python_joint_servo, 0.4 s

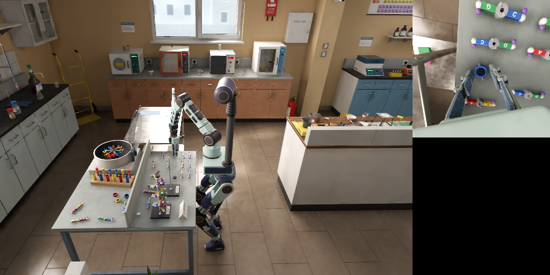R joints 36 44 -10 112 17 25 -84, 354 -316 27, 1 0 -100, -43 90 -1, 46. Torso joints 340. Base. Camera 134 1660 1351, -3 -86 -51, -100 3 1
arm.servo_j([0.625, 0.774, -0.180, 1.947, 0.300, 0.440, -1.474])
arm.gripper.move(0.046)
torso.move(0.340)
base.move(0.000, 0.000, 0.000)

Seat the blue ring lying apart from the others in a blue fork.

arm.servo_j([0.623, 0.773, -0.180, 1.949, 0.300, 0.438, -1.472])
arm.gripper.move(0.030)
